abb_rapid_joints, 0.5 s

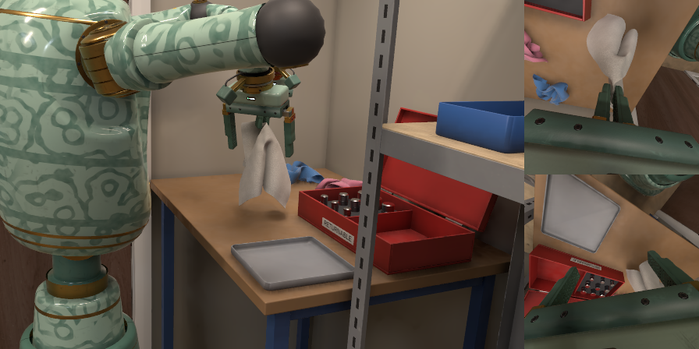R joints 116 61 -102 144 -115 88 -164, 331 -183 226, 19 18 -97, -67 74 0, 110. L joints 110 13 -101 94 -118 118 -51, 440 60 229, 0 25 -97, -100 0 0, 6. Torso joints 370. Base. Camera -108 -1176 449, 40 88 -25, 92 -40 5
T_ROB_R: MoveAbsJ [115.8,60.7,-102.1,144.3,-115.2,87.8,-164.1], vmax, fine, tool0;
T_ROB_R: g_MoveTo 110.0;
T_ROB_L: MoveAbsJ [110.5,13.1,-100.9,94.1,-118.4,117.9,-50.8], vmax, fine, tool0;
T_ROB_L: g_MoveTo 6.5;
Set_torso [369.7];
Set_base [0.0,0.0,0.0];

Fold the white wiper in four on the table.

T_ROB_R: MoveAbsJ [116.1,60.6,-102.2,143.9,-114.8,88.4,-164.6], vmax, fine, tool0;
T_ROB_L: MoveAbsJ [110.9,12.3,-99.7,93.3,-118.5,119.9,-51.9], vmax, fine, tool0;
T_ROB_L: g_MoveTo 5.1;
Set_base [0.0,0.1,0.0];
